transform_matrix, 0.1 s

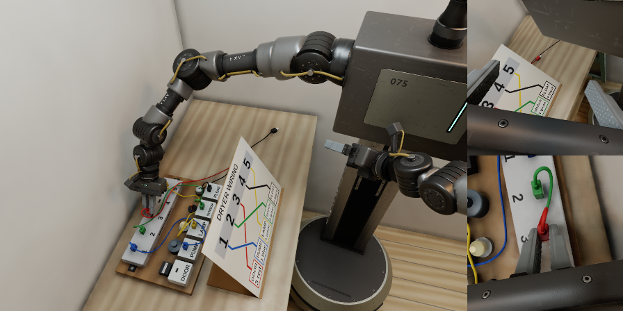R 417 -689 94, 48 6 -88, 13 -99 0, 12. L 188 -127 387, -52 -69 -50, -40 72 -57, 110. Base. Camera 806 -136 1058, -57 -30 -77, -40 91 -6
right matrix: 0.868 0.128 0.479 0.417 0.113 -0.992 0.060 -0.689 0.483 0.002 -0.876 0.094; gripper: 0.012
left matrix: -0.751 -0.401 -0.525 0.188 0.099 0.717 -0.689 -0.127 0.653 -0.570 -0.499 0.387; gripper: 0.110
base: 0.000 0.000 0.000

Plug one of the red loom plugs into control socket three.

right matrix: 0.869 0.128 0.479 0.417 0.113 -0.992 0.060 -0.689 0.483 0.001 -0.876 0.092; gripper: 0.000
left matrix: -0.751 -0.400 -0.525 0.188 0.099 0.718 -0.689 -0.127 0.653 -0.570 -0.499 0.387
